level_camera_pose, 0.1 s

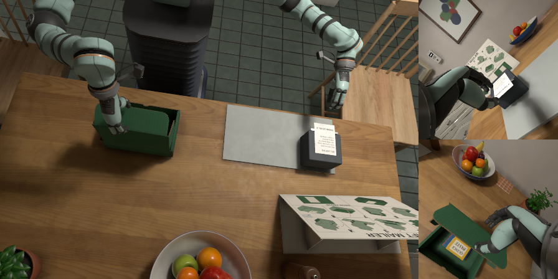R -130 708 314, 21 92 32, -12 35 -93, 45, tips 12 10 104, 18 68 105, 3 68 106. L 529 837 461, -3 88 -47, 7 47 88, 24, tips 13 -21 104, 18 -58 105, 4 -58 105. Base. Camera 977, 12 93 34, 99 -12 0
R467677329521592532488535407045t500500500i500500500m500500500 L632709365497588453507547588024t500500500i500500500m500500500 B500500500

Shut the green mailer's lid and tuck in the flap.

R467677328521592532488535407046 L632710365497588453506547588024t499501500
